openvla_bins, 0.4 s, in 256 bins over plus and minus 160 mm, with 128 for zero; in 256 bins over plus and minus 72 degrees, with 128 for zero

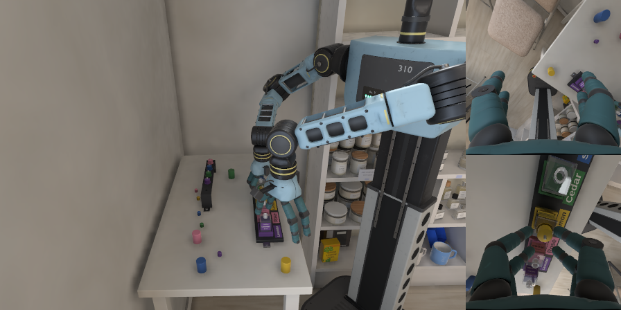R 111 131 1149, 5 89 45, 97 -16 19, 30, tips 19 -23 131, 19 23 131, -19 22 131, -19 -22 131. L 119 160 766, 4 89 46, -59 -35 73, 112, tips 19 66 131, 19 -66 131, -19 -66 131, -19 66 131. Base. Camera 741, -4 -89 -46

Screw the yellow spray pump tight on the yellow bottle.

135 124 135 124 49 88 67 128 128 128 128 128 128 128 128 128 128 128 128 128 128 128 128 128 128 255 128 128 128 128 128 128 128 128 128 128 128 128 128 128 128
